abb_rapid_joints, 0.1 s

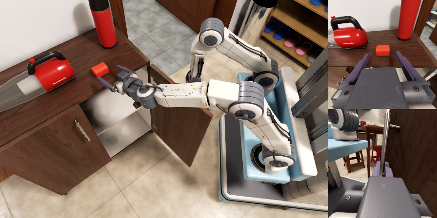R joints 5 52 129 -109 -87 -1, 531 23 619, -24 97 -5, 97 24 0, 12. L joints -7 32 80 -94 -30 81, 940 -17 849, 72 -59 -35, -64 -77 -2, 80. Torso joints 350. Camera 684 518 1528, 4 -51 -86, -99 -11 2
T_ROB_R: MoveAbsJ [5.1,52.0,129.3,-108.7,-86.5,-1.4], vmax, fine, tool0;
T_ROB_R: g_MoveTo 11.6;
T_ROB_L: MoveAbsJ [-6.8,32.0,79.8,-94.2,-30.2,81.2], vmax, fine, tool0;
T_ROB_L: g_MoveTo 80.0;
Set_torso [350.2];

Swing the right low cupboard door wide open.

T_ROB_R: MoveAbsJ [8.3,52.2,127.9,-117.1,-86.9,-0.1], vmax, fine, tool0;
T_ROB_R: g_MoveTo 0.2;
T_ROB_L: MoveAbsJ [-6.4,40.3,66.9,-100.5,-36.4,87.8], vmax, fine, tool0;
